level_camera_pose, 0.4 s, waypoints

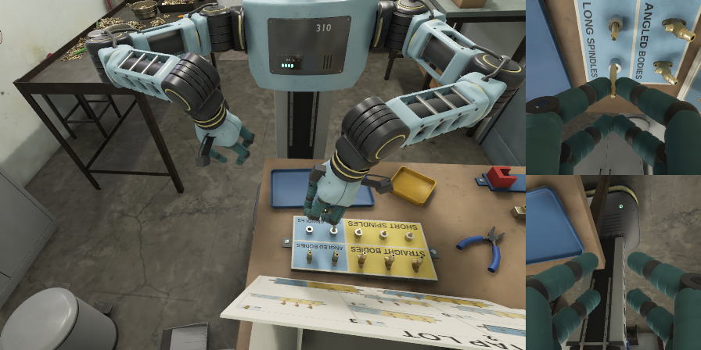R -92 424 460, 13 94 31, -96 5 27, 23, tips 18 -20 131, 19 19 131, -19 20 131, -19 -20 131. L 79 465 325, -27 96 8, -12 5 -99, 1, tips 19 8 131, 19 -9 131, -19 -6 130, -19 6 130. Base. Camera 567, -4 74 67, 100 6 0
R477606365513594531404505527023t500500500i500500500m500500500r500500500 L520616331473596508488505401001t500500500i500500500m500500500r500500500 B500500500

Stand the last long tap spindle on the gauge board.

R474606369505594534401500512023m500499500 L513623332473596507488503401000t500492497i500515493m500512494r500488494
